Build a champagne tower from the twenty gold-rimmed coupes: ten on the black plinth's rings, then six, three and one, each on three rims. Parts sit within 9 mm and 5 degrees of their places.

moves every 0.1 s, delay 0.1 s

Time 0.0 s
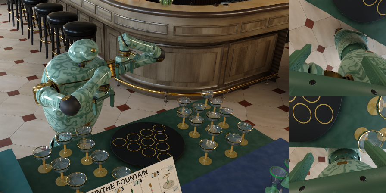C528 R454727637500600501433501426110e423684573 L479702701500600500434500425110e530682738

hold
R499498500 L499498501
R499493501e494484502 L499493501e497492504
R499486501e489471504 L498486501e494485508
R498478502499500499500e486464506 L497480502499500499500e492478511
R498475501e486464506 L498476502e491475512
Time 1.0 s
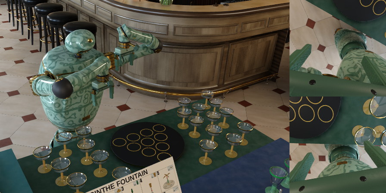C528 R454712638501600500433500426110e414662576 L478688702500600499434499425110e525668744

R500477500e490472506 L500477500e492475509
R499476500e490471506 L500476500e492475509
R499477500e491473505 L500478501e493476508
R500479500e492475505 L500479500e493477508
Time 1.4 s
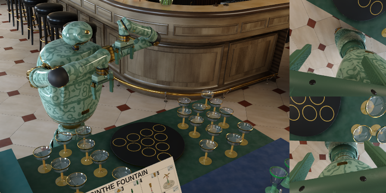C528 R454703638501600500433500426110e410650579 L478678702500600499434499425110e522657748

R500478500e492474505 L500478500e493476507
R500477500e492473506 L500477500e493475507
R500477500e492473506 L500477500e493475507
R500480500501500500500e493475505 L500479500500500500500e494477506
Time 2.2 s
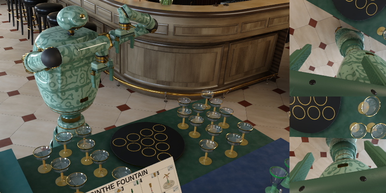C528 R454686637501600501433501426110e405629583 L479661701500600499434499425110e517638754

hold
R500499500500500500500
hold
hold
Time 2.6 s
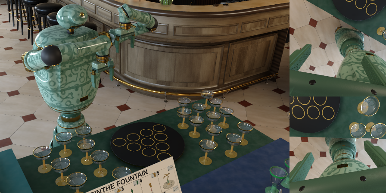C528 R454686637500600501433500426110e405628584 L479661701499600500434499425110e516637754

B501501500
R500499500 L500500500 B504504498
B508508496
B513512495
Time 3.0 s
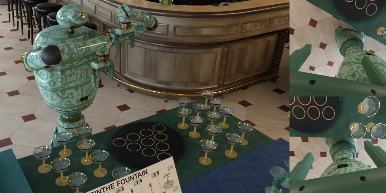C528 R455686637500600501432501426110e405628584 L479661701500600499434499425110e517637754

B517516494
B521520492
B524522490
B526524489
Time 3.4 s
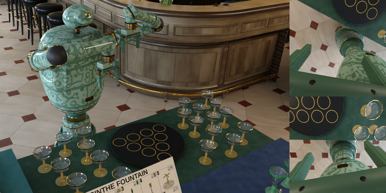C528 R463686636500600501431501428110e412628584 L489661700500600499432499426110e528637752

B528525489
B528526489
B528526489
B527525489
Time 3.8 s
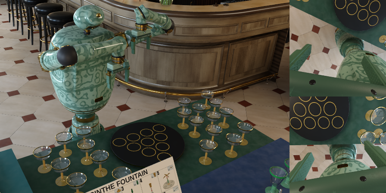C528 R476686634500600501429501430110e424628583 L504661696500600500430499429110e544637748

B525523490
B522521492
B519518493
B515514494
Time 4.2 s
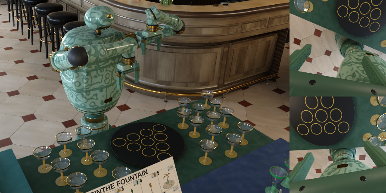C528 R489686632500600501427501432110e435628583 L518661693499600500428499431110e560637743

B510510496
B506505498
hold
hold
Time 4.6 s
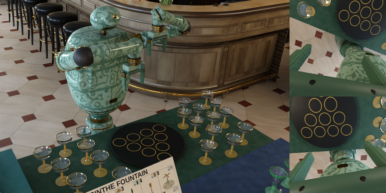C528 R494686631500600501426501433110e440628582 L525661692499600500427499432110e567637741

hold
hold
hold
hold
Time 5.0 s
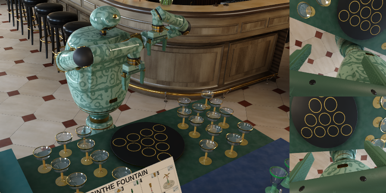C528 R494686631500600501426501433110e440628582 L525661692500600499427499432110e567637741

hold
hold
L499500500500500501500
L497501500500500503500
L496503499501499506500
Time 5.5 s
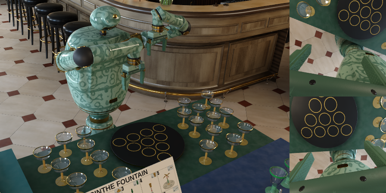C528 R494686631500600501426501433110e440628582 L524661692499600500427499432110e567638741

L494504499501499508500e501506503
L492504498501498511500e500506505
L489504497501497513500e501508505
L487504497502496516500e502512505
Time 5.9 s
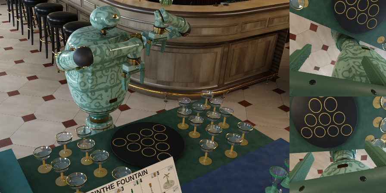C528 R494686631500600501426501433110e440628582 L522663691486599501429490430110e568640742

L485503495502495519500e501512505
L482501494502493523500e501515507
L480497492502491526500e500515510
L479493490503488528500e500516511
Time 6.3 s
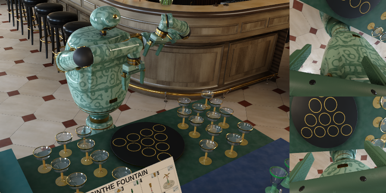C528 R494686631500600501426501433110e440628582 L515664689458591502440474424110e568645744

L480489487505485531500e499516510
L483483483506482535500
L488477479508479537500
L496472474510476540500
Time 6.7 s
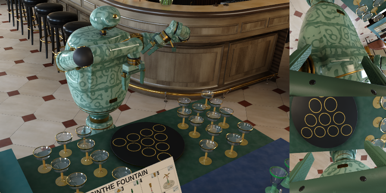C528 R494686631500600501426501433110e440628582 L508658683422563494475460412110e568652749

L506469467513473542500
L520469461516470544500
L536473457519467547500
L554481455522465549500
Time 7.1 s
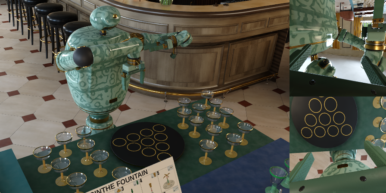C528 R494686631500600501426501433110e440628582 L512645668406513467530482406110e566659754

L572493456525464550500
L587509460528463552500
L599529467529461553500
L605550479530460553500
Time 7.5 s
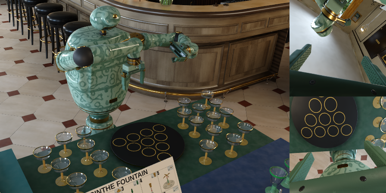C528 R494686631500600501426501433110e440628582 L544645650441476423561550438110e563663762

L604566491529461550500
L594573500527462543500
L578570506526465533500
L561564509525470523500
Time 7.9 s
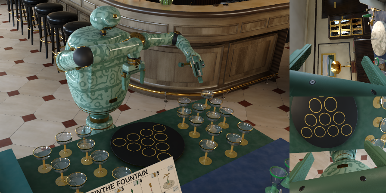C528 R494686631500600501426501433110e440628582 L584671646503494400527596495110e559664768

L550558513526474515500
L542555519527478510500e503506494
L535551526529482507500e502506496
L525549531530487507500
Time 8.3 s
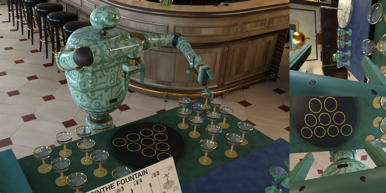C528 R494686631500600501426501433110e440628582 L605696652534533412501594535110e560666767

L517544533529490507500
L509541535529493507500
L502537536528496508500
L496532536527499509500
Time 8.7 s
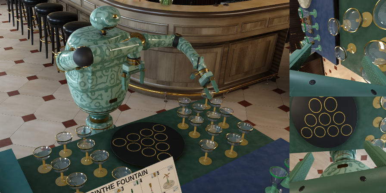C528 R494686631500600501426501433110e440628582 L611714666539568438485571569110e561667765

L492527535525502510500
L489522533523504510500e502506495
L487518531521505510500
L486514529519506510500
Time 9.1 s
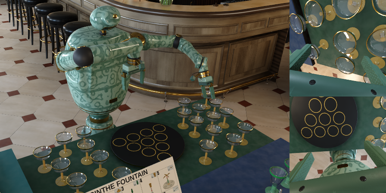C528 R494686631500600501426501433110e440628582 L608726680526590465480541589110e562668764

L486509526517507509500
L487506524515507509500
L488504521513507508500
L490502518511507507500
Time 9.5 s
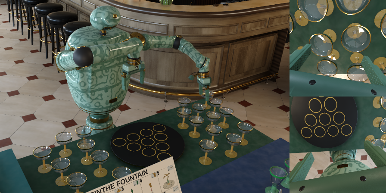C528 R494686631500600501426501433110e440628582 L602730691512598485484517597110e562669763

L491501515510506506500
L493500513508505505500
L494500510506505504500e501505497
L496499507504504504500
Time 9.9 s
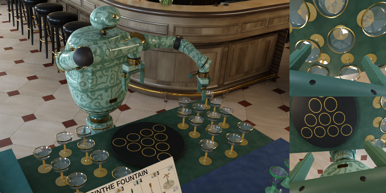C528 R494686631500600501426501433110e440628582 L599731697503600497492503600110e563669761

L497500505
L499499502501501501500
hold
hold
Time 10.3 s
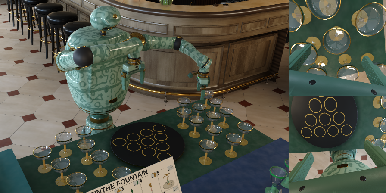C528 R494686631500600501426501433110e440628582 L598731698500600500495500600110e563670761

hold
hold
R500500502502500500500
R501501505504501500500
R503502509508503499500e500507497
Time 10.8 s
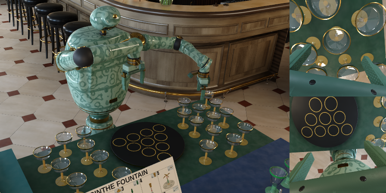C528 R494686631500600502426502433110e440628582 L598731698500600500495500600110e563670761

R505503512511504499500e498508495
R506503515515505499500e499511495
R508502519518506499500e498514493
R511500522522508499500e498518492
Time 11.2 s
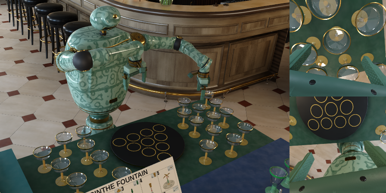C528 R497687637502598520422514439110e439632580 L598731698500600500495500600110e563670761

R514497523525511499500e496521490
R517493523528514499500e494524489
R521488522531517499500e493527489
R527483518534520500500e492530489
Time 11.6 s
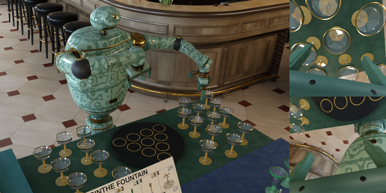C528 R503685646510585552414534462110e438640577 L598731698500600500495500600110e563670761

R533479511536524501500e491531490
R538476501539528502500e488533490
R543475488541531503500e486535491
R547477471542535506500e484537492
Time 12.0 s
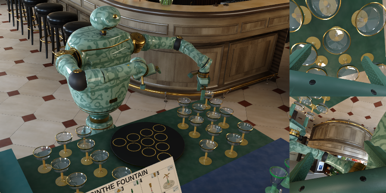C528 R518677648533549580409539514110e435652573 L598731698500600500495500600110e563670761

R550483454542539508500e483538494
R550494435543542511500e481538495
R546509416544545513500e479539497
R536529400543547516500e477539499
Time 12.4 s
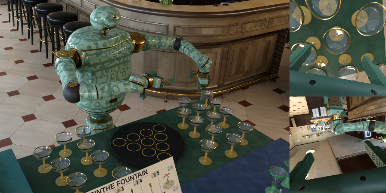C528 R538672626573509567432500574110e428666570 L598731698500600500495500600110e563670761

R523549389542549518500
R508564388539549519500
R499563396534548518500e486527505
R496551412527544516500e497520506
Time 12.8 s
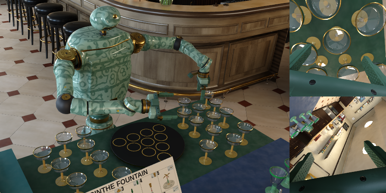C528 R545693582599508509497442582110e419681570 L598731698500600500495500600110e563670761

R492544427522541516500e506516507
R485544438520538517500e509514507
R475549446521536519500e509511507
R465551456526535519500e507504503
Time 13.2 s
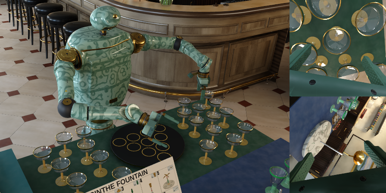C528 R540712552586535462550426545110e420687573 L598731698500600500495500600110e563670761

R458544464531534516500e504493498
R456535472533534512500e501485494
R455525478532533509500e500480493
R455520484530533509500e499481494
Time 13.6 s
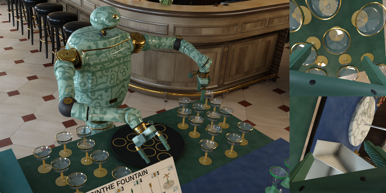C528 R523730538554569452571432482110e421686573 L598731698500600500495500600110e563670761

R455514489527532508500e499479493
R458511494525531508500e499481494
R460505497522529508500e499482495
R464501500520527508500e499485497
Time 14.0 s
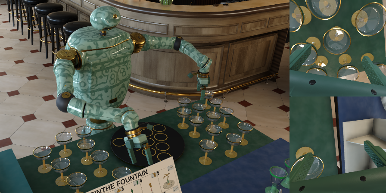C528 R505736535527589464556455431110e420678570 L598731698500600500495500600110e563670761

R467498503518525507500e498485497
R471496505517522506500e498486497
R475494505515520506500e497487498
R479493505513518505500e499489498
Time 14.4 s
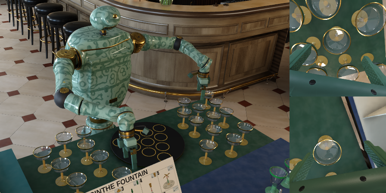C528 R492735536510598482531480407110e418672569 L598731698500600500495500600110e563670761

R483492506511515505500
R486492505509513504500
R488493504507510503500
R491495503505508502500
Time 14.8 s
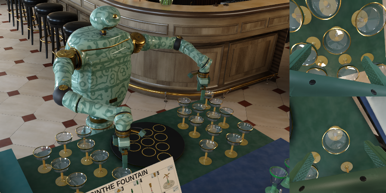C528 R486732538502600495511495401110e417669568 L598731698500600500495500600110e563670761

R494496502504505502500
R497497502
R499498501501501501500
hold
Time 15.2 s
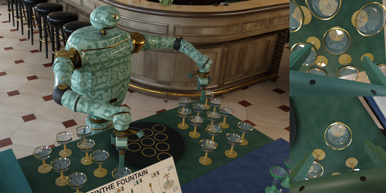C528 R484731539500600500505500400110e417668568 L598731698500600500495500600110e563670761

hold
L499501501
L499511501
L498521501
L498527501
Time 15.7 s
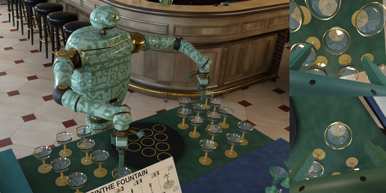C528 R484731539500600500505500400110e417667568 L598733698500600500495500600110e563670761

L499527501
L499527500
L499525500
L500516500
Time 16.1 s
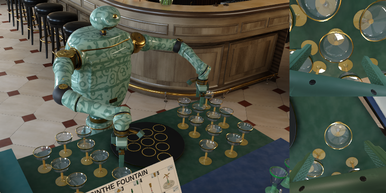C528 R484731539500600500505500400110e417667568 L598744699500600500495500600110e563674760

hold
hold
L499499501
L499500501
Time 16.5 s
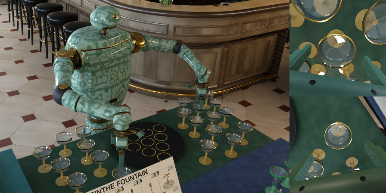C528 R484731539500600500505500400110e417667568 L598748698500600500495500600110e563676759

L500506500
L502512499
L501515499
L501513500
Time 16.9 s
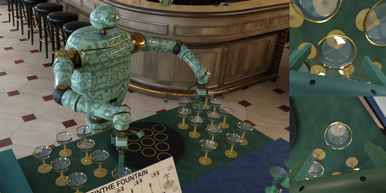C528 R484731539500600500505500400110e417667568 L598751698500600500495500600110e563677758

L499510500
L499508500
hold
hold
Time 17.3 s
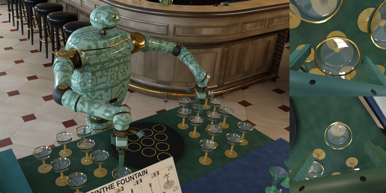C528 R484731539500600500505500400110e417667568 L598756698500600500495500600110e563679757

L500499501
L500499501500500500474
hold
hold
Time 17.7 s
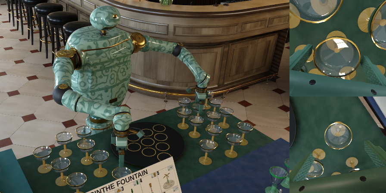C528 R484731539500600500505500400110e417667568 L598756698500600500495500600091e563679757

hold
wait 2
R500508501 L500492500
R500516501 L500483500
R499520501 L500470500500498500500
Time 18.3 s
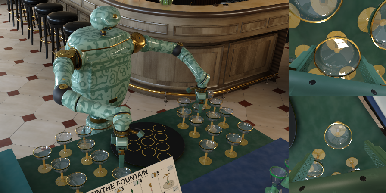C528 R484732539500600500505500400110e418668568 L598755698500600500495500600089e563679757

R499520500499500499500 L499461499500496500500
R499520500 L498453498500494499500
R500520500 L496449496500492500500
R500519500 L491448491500490500500
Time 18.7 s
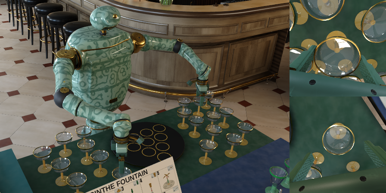C528 R483741539500600500505500400110e418673569 L598740698501600500490500599089e563673760

R500518500 L485452485500490500500
R500511501 L476462477500489500500
L469473470500489500500
R499500500 L465488464500488500500
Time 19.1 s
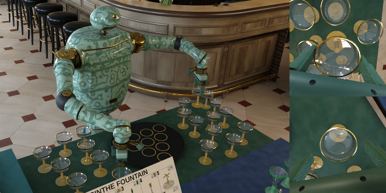C528 R484748539500600500505500400110e420676570 L591721692500600500476500597089e564669759

L463500461500488500500
R500500500 L464508460500487500500
L465510459500487499500
L467509459499487499500
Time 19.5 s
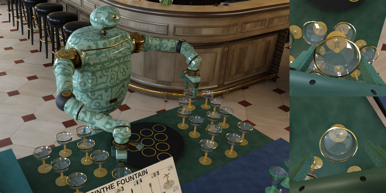C528 R484748539500600499505499400110e419676570 L577720677500600500459500591089e568672748

L468509458499487500500
L470509457499487500500
L471510455499487500500
L473510454499487499500
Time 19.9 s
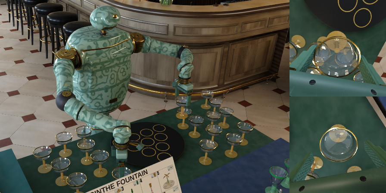C528 R484748539500600499505499400110e419676570 L563725659500600501442500581089e570676730

L474510454499487499500
L476509453499487500500
L477509453499488500500
L479510452499488500500
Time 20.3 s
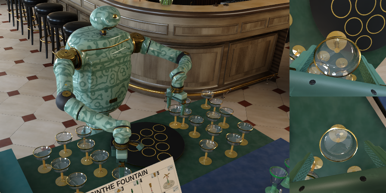C528 R484748539500600499505499400110e419676570 L552729640500600501428500569089e567679710

L481510451499489499500
L483509450499490499500
L484509450499490499500
L485510451499491500500
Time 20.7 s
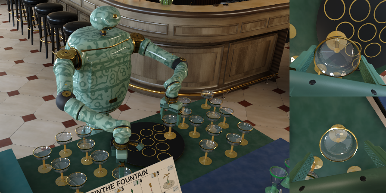C528 R484748539500600499505499400110e419676570 L544734619500600501417500556089e559681689

L488512454499492500500
L492516467499494499500
L496518482
L499513494
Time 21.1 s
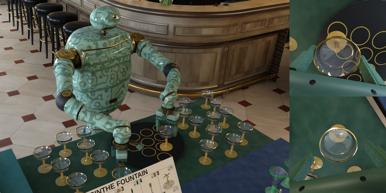C528 R484748539500600499505499400110e419676570 L539739601500600501411499546089e545682672

L500504499499500500500
L501500501
hold
hold
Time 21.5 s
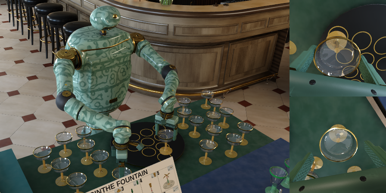C528 R484748539500600499505499400110e419676570 L538743599501600500411500546089e543684671

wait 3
R500498501 L500498501
hold
hold
R499500500
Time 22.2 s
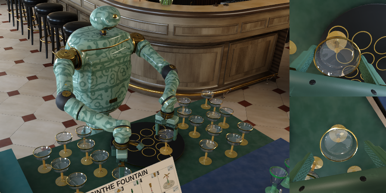C528 R484748539500600499505499400110e419676570 L539743599500600500411500546089e544684671

R500505499 L499504499500500501500
R500513498 L498512497499500503500
R501517499e507506503 L498518496499500503500
R500517499 L499519498500500502500
